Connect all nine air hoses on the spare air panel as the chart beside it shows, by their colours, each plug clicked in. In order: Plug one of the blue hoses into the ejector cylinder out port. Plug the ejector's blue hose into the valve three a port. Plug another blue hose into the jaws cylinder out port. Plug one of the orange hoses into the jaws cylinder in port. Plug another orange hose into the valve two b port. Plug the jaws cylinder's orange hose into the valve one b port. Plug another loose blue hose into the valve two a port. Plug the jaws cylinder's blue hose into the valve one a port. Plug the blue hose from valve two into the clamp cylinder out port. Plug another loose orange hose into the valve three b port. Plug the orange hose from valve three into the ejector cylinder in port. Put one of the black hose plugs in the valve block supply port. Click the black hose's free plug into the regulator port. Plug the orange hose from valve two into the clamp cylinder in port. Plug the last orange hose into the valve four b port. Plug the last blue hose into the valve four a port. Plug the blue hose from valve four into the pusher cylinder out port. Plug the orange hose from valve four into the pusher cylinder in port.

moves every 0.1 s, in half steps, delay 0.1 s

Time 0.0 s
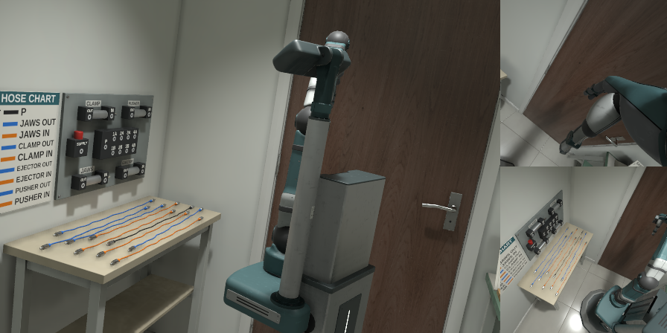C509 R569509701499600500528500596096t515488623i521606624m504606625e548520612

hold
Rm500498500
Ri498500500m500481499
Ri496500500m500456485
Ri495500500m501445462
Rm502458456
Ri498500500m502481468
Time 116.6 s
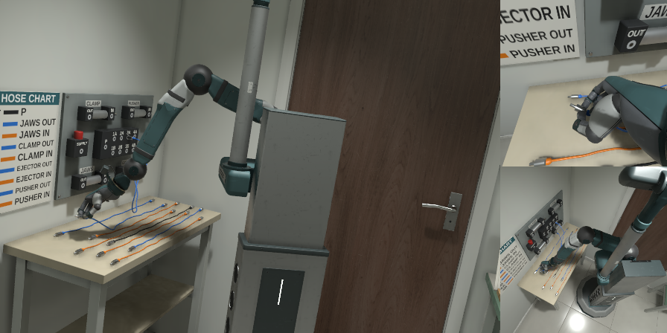C509 R383626643472575440438533571000t519535606i519557607m506537572e460502659

R511476529484530486500
R511478529484530486500
R511478529483532488500
R511478529483532488500
R511478531485532487500
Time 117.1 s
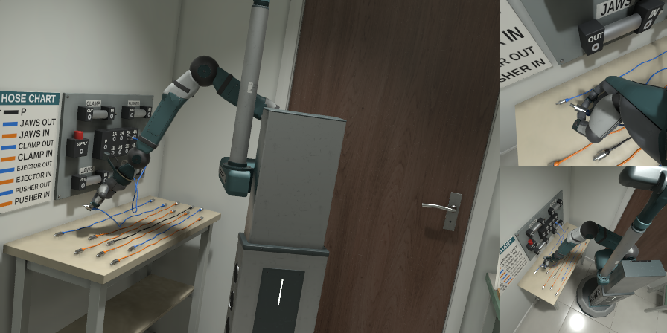C509 R385620651462569438466552579000t519535606i519557607m506537572e463495663

R509478530485532487500
R509480530485532487500
R509480530487532489500
R509482530487534489500
R506482532487534487500
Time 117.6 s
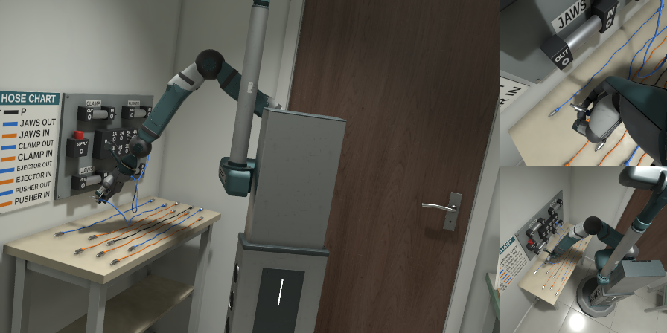C509 R387614659450565443497565576000t519535606i519557607m506537572e466489666

R504482533487534487500
R501482530489532490500
R497484528491530490500
R489488528492522491500
R484490524496514494500
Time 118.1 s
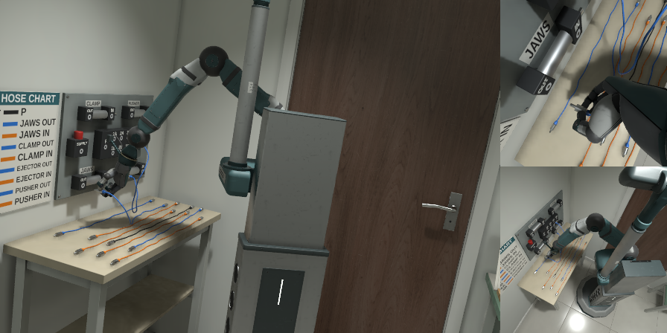C509 R386610668442565452525571566000t518535606i519557607m506537572e468487669

R489496515
R496498505500502500500
hold
hold
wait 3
R488502504
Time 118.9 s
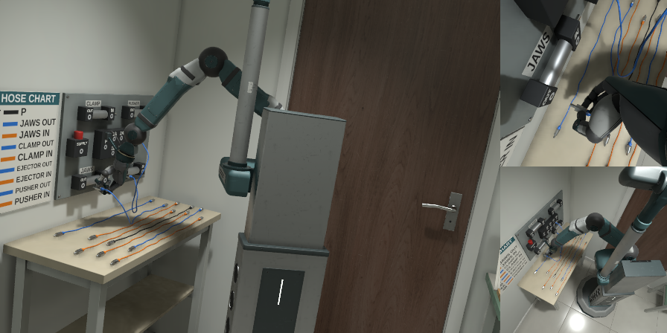C509 R385609669441566453527571565000t518535606i519557607m506537572e468488670

R474504508
R468504513501500498500
R468504513
R476502509
R483500507
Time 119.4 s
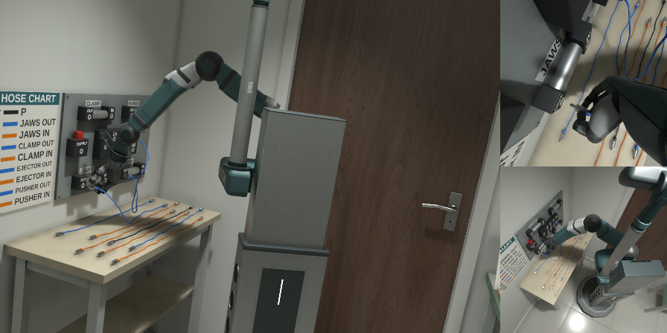C509 R378610672441566453528570565000t518535606i519557607m506537572e464493671

R488498504
R492500504
R495500503
R495500503
R495500503
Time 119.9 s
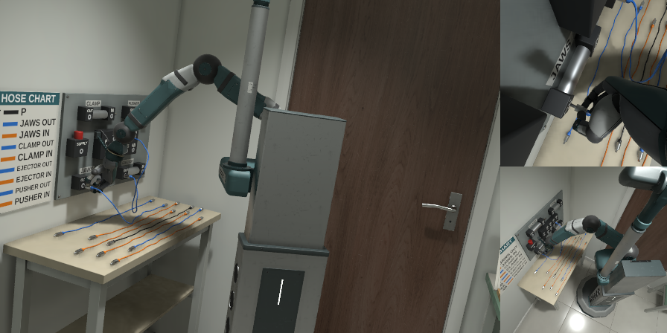C509 R375610673441566454528570565000t518535606i519557607m506537572e463494671

R495500503
hold
hold
hold
Rt500507497i501494497m500506502
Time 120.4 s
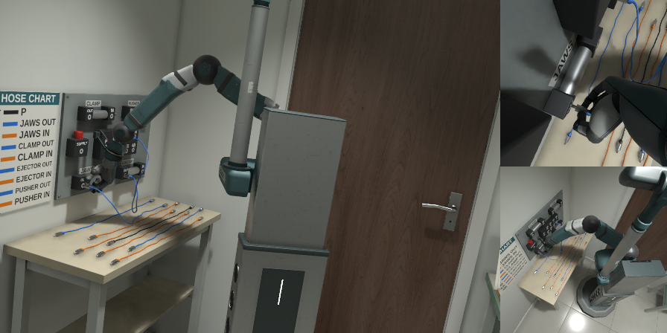C509 R374610673441566454528570565000t518535606i519557607m506537572e463495671

R496500501t502515493i503487493m501505500
R493498502t503521488i504481488m501503498
R491498503i504481487m500500497
R488500504m500500497
R486498504m500500497
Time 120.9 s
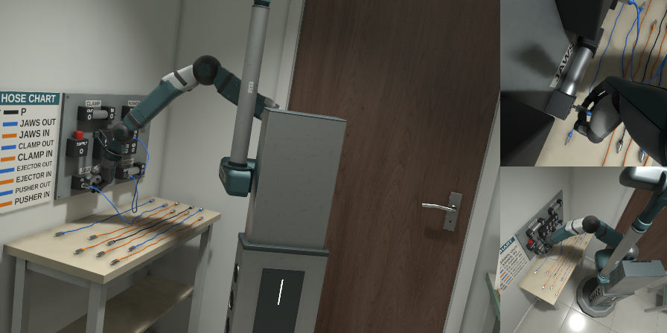C509 R373610674441566454528570565000t517535606i519557608m506541570e463495672

R489498503m500500497
R491498501500500500500
R496500501m500500497
R498500499
R499500497
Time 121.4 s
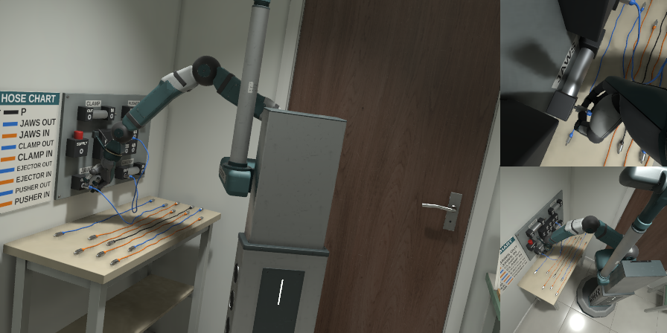C509 R373610674441566454528570565000t516535606i519557608m507541566e463495672

Rm500501499
hold
hold
R500500500t502511494i502489494
Rt499500500i500499500m500499500
Rt500498500i500502500
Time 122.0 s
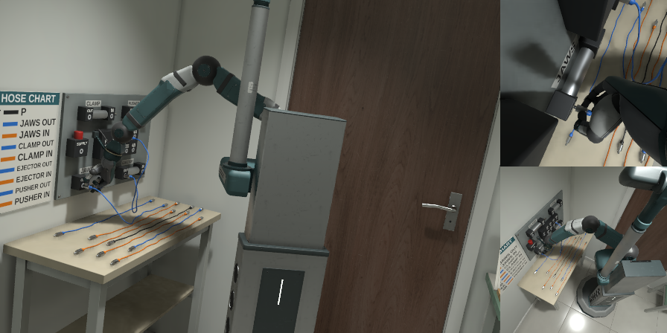C509 R373610674441566454528570565000t517535606i519557608m507542565e463495672

R500498500t500496500i499504500
R505500497
R514502496i499502500
R516500495t501500500i499502500m500501504
R516500495m500501506
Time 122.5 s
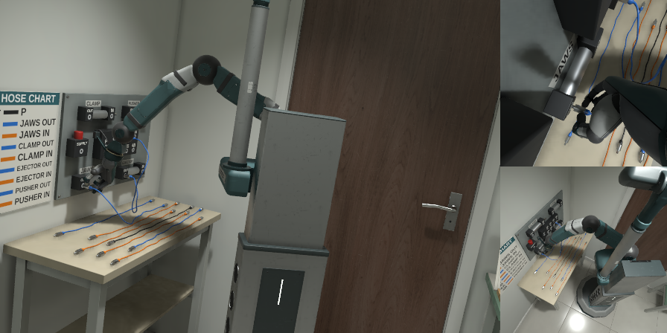C509 R375610673441566454528570565006t517531606i519561608m507541565e464494671

Rm500500506
R504502499m500501505
Rm500501504
hold
hold
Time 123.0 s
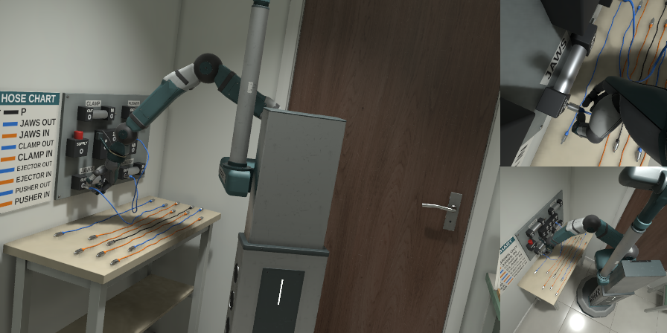C509 R377611673441566454528570565006t518532606i518563608m507543573e464493671

Rt500505501i500495500m500501501
R501498498
Rt500504500i501495500
Rt500497500i501494500
Rt500498499i500498499
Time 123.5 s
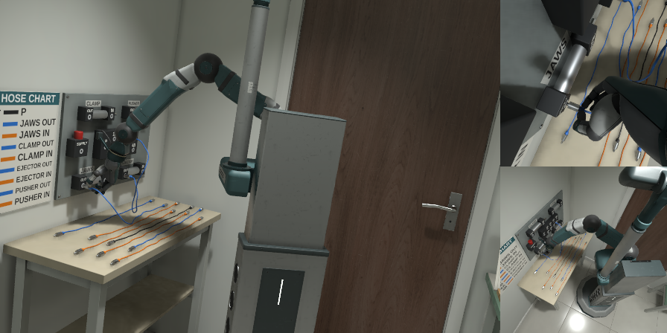C509 R377610672441566454528570565001t518535607i519557609m507544574e464493671

Rt501503497i501496497m500500498
Rt501509495i501494495m500500497
Rt501509495i501493495m500500497
Rt500509496i501492496m500500497
Rm500500497
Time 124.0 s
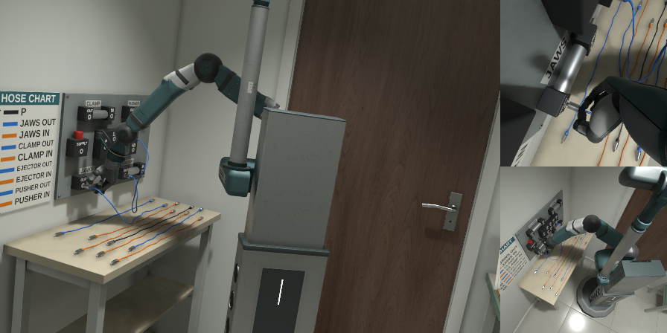C509 R377610672441566454528570565000t518535605i519556607m507544571e464493671

Rm500500497
R499500502t501509496m500500497
R497498501m500500497
R495498503
R493496502m500500497
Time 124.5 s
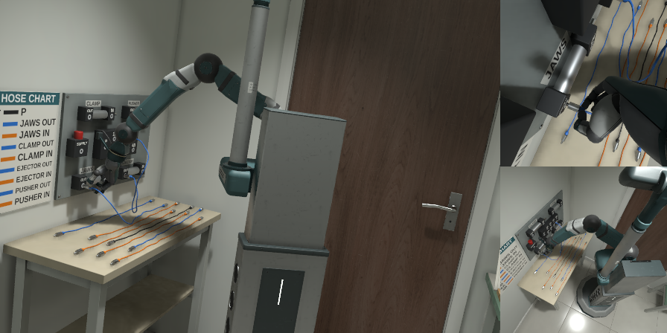C509 R377610673441566454528570565000t517536606i519556607m507544566e464493671

R492498504
R493498502
R493498502m500501498
hold
hold
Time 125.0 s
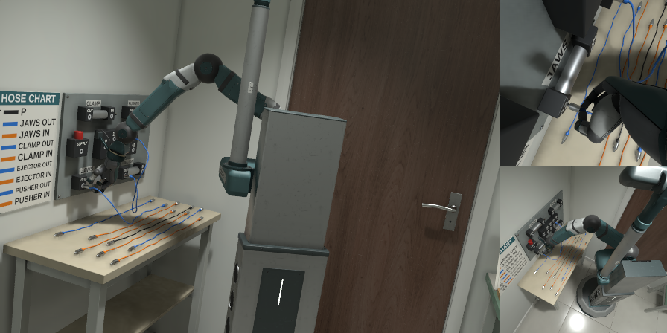C509 R377610673441567454528570565000t516536606i519556607m507545563e464493671

R489498501t504513493i503487492
R487498502t504516491i503485490
R484498503i504484490
R482498504t505517491
R482496504
R480496504t504516491
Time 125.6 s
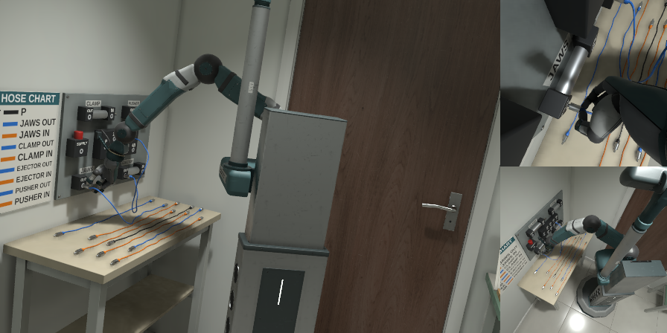C509 R376610673442567454528570565000t516536605i519556608m507545563e464494671

R482498502
R489500501
hold
hold
hold
R501500498t503514492i503485491
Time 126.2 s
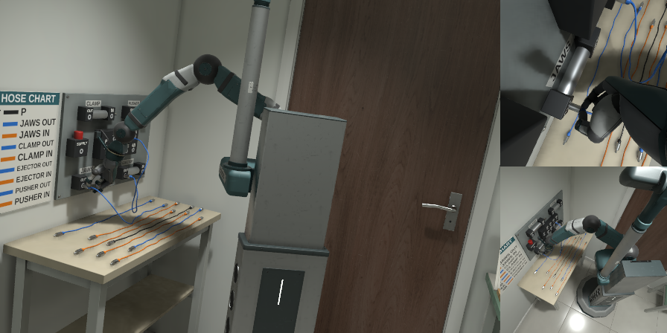C509 R375610673441567454528570565000t516536606i519556608m507545563e463494671

R506500496t504513493i503486492
R508500496t503511494i503488493
Rt502511494i502489493
Rt501511494
Rt501510494i502490494
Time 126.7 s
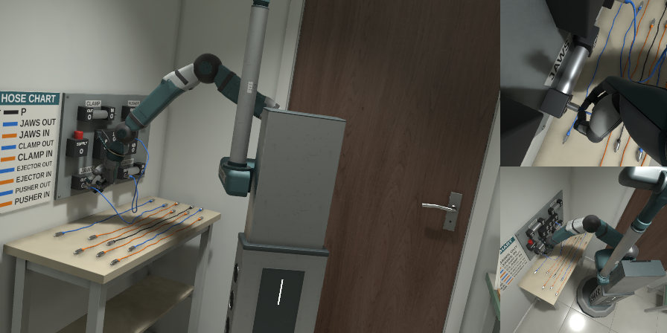C509 R376610673441566454528570565000t518536606i519555608m507545563e464493671

hold
Rt500507496i499492495
Rt501502499i501497499
Rt500499500i502501500
Rt500496500i502504500
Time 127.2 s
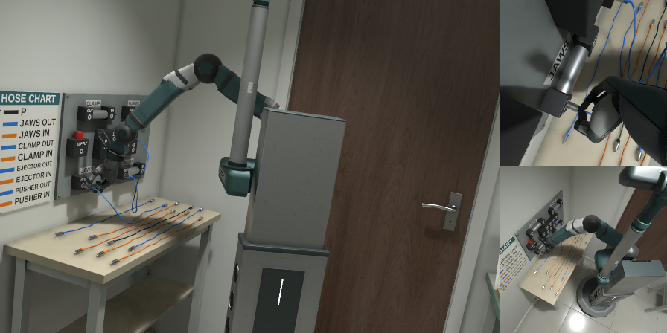C509 R376610673441566454528570565000t517536606i520555608m507545563e464493671

Rt500495500i501506500
Rt500491502i499511500m500499505
Rt500495500i498508500m500499506
R500500500i498504500m500500506
Ri498500499m499500506
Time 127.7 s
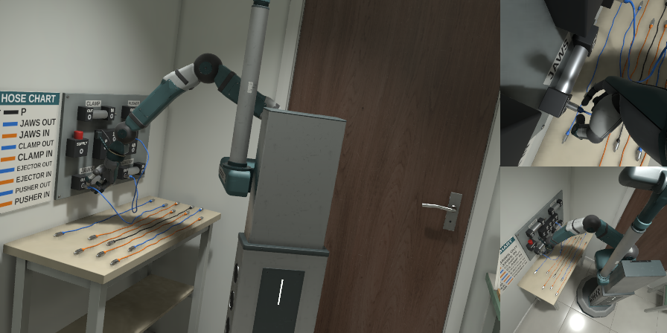C509 R376610673441566454528570565013t517528607i520566608m507544568e464493671

Rm499500505
R502498501i498500500m500499504
R508490507500502500500i499500500
R520482511m500500501
R537478508
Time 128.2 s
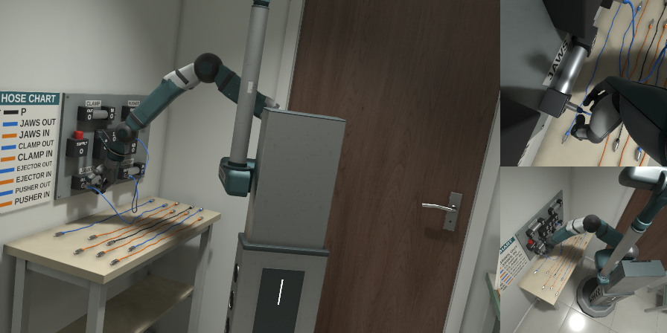C509 R377609674441566454528570565012t517528606i517566608m506543574e466491672

R552482501502496501500
R560488491504484506500
R561494482509474510500
R558498479511468510500
R553502480513466511500
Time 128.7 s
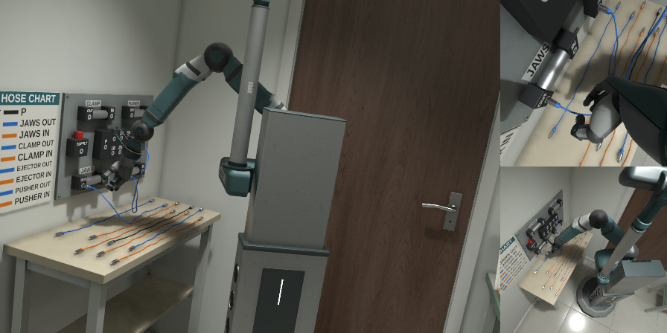C509 R392605672444566450515568572012t517528606i517566608m506543574e473481671

R550504477513466511500
R546504475513466511500
R544506475516466510500
R544508475516468510500
R543512472515468511500
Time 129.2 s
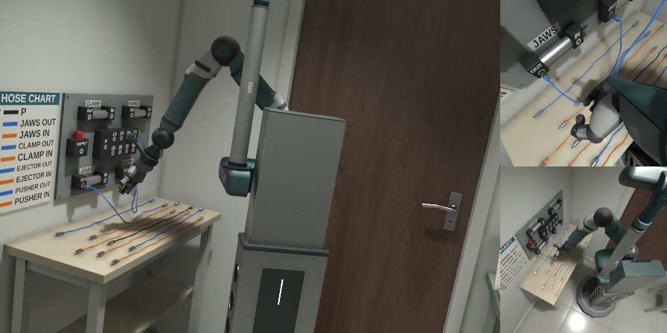C509 R406607665455569443484557581012t517528606i517566608m506543574e477477669

R540512469515468511500
R538516468516468510500
R535520470516468510500
R529524470517468512500
R521530469517468512500
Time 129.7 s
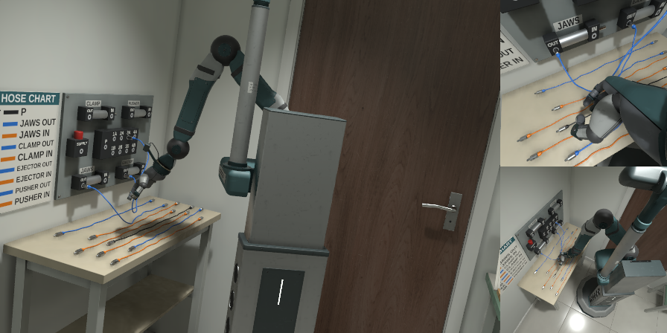C509 R416611658465573441457543579012t517528606i517566608m506543574e476478667

R505536472518468510500
R489540477519470513500
R472540489521472513500
R461538497521474513500
R452532505523474514500
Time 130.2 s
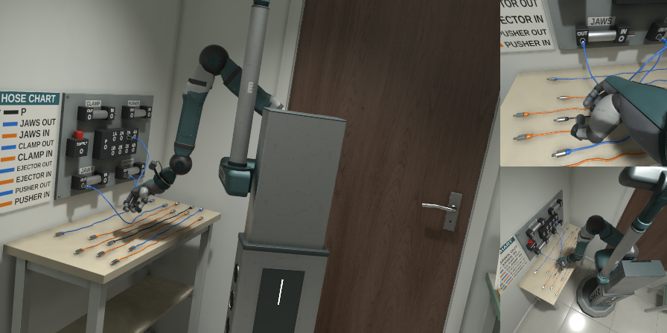C509 R414622653474581447428520567012t517528606i517566608m506543574e466490663

R450528511525474515500
R447526514525478515500
R444526515523480512500
R448522516518486510500
R457518515512490508500
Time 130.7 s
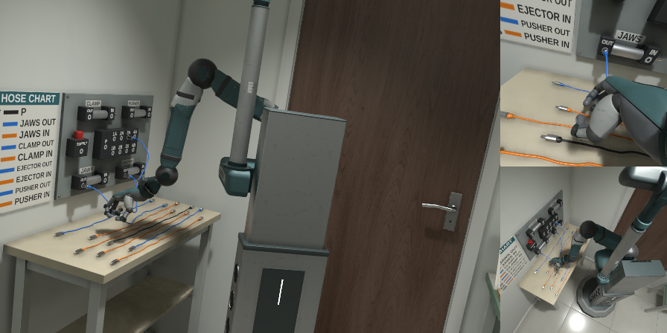C509 R401629656474587459415499553012t517528606i517566608m506543574e461499665

R475508511507496504500
R492502506
hold
hold
hold
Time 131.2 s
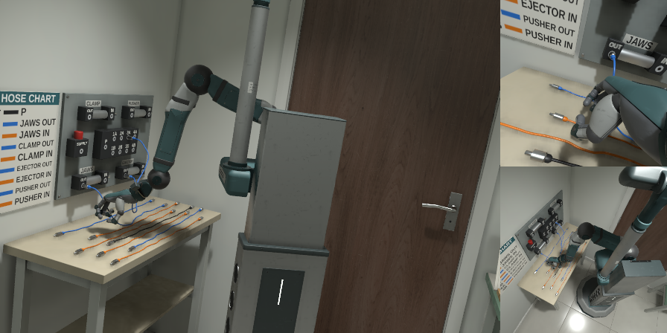C509 R395632658472589463413493549012t517528606i517566608m506543574e459503666

hold
hold
hold
R496510488500498500500
R489524477500494500500
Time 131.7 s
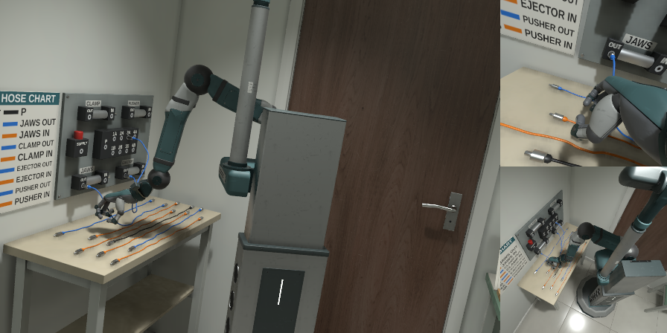C509 R395632658472589463413493549012t517528606i517566608m506543574e459503666

R486536468500494500500
R483542463500492500500
R486542472
R491536482499496502500
R495526490
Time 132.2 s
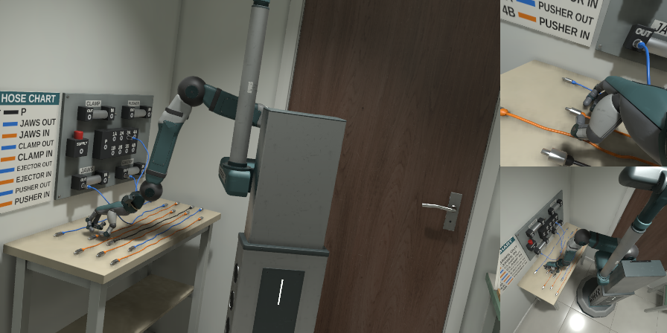C509 R391643649474589462410493543012t517528606i517566608m506543574e455515661

R497516495
R501508498
Rt501501500
R500506500
hold
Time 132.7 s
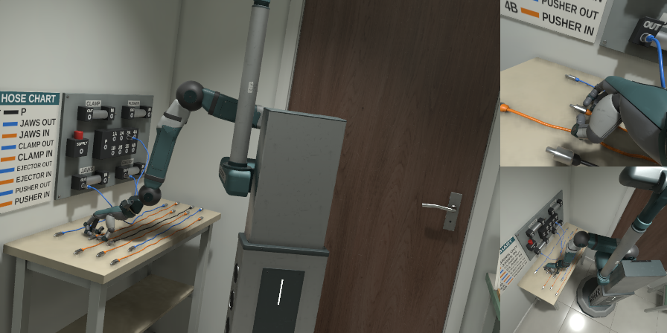C509 R391645648475589462410493543011t517529606i517566608m506543574e454517660

Rt501500501
hold
hold
Rt500499501
Rt500502501i500498500
Rt500504500i500495500
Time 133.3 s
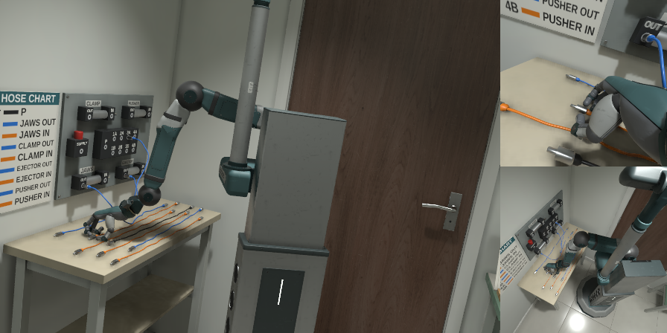C509 R391645648475589461410493543011t518529606i517565608m506543574e454517660

hold
Rt500504500i501495500
R499504504i501495500
Ri501495500
Rt499498500i500495500
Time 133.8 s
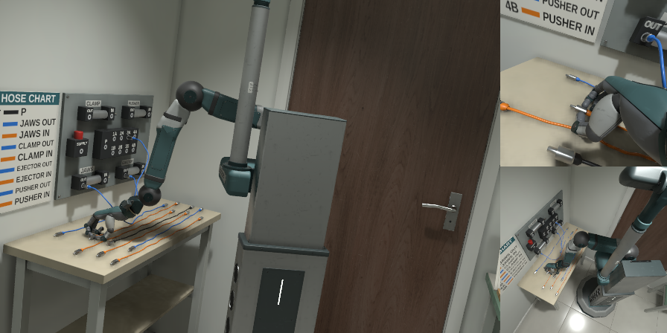C509 R391645648475589461410493543004t519532606i519558608m506543574e454517660

Rt499500499i500498499
Rt500507497i501494496m500500498
Rt500513494i502489493m500500497
Rt500515493i502487492m500500497
Rm500500497
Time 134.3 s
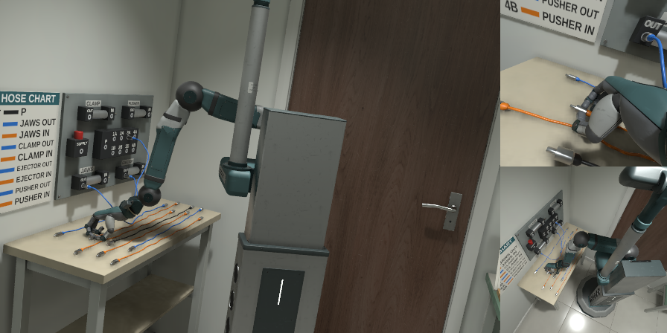C509 R391645648474589462410493543002t519534606i519556607m506544571e454517660

Rm500500497
Rt500514493i500486492m500500497
Rm500500497
hold
Rt501515492m500500497
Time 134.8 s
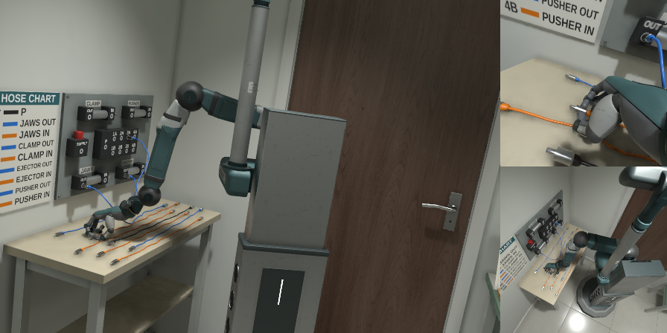C509 R390645648474589462410493543001t518534606i519556608m506544567e454517660

Rm499497501
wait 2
Rm500497503
hold
Rm500497503
hold
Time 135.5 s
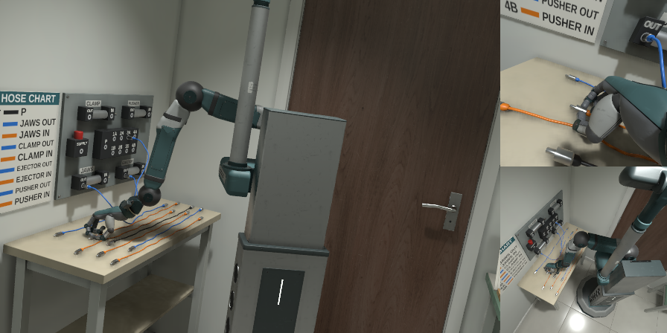C509 R390645648474589462410493543000t518534606i519556608m505538570e454517660

hold
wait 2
R511496497
R523490495
R534478492497500497500
R546468490494504494500
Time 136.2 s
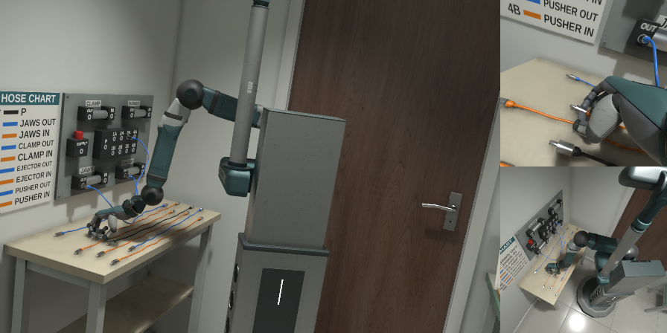C509 R395643647475589461410494543000t518534606i519556608m505537571e455514660

R554460491486510491500
R559458494481518487500
R558456503480522485500
R554456510480524483500
R547456518480526483500
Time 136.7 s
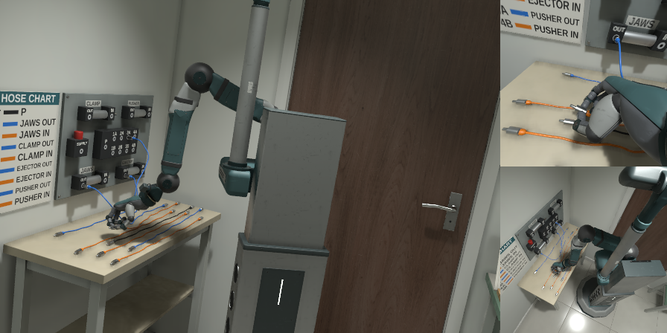C509 R410631647478584451419512557000t518534606i519556608m505537571e461498660

R540458526482528485500
R531462534483530488500
R523466539483530488500
R517468544485530487500
R509472547487530487500
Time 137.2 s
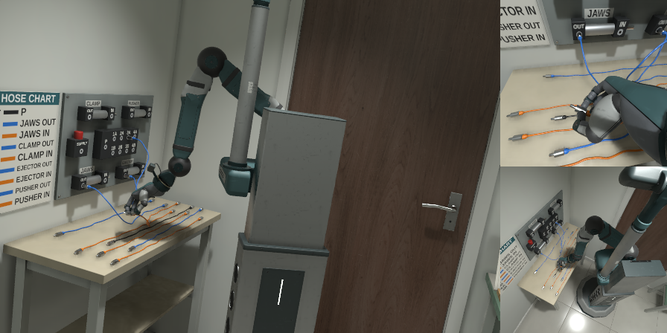C509 R418621656472578444440531574000t518534606i519556608m505537571e469486666

R504476550487530489500
R497478552486532491500
R493480552486532491500
R491482552487532489500
R488484553489530490500
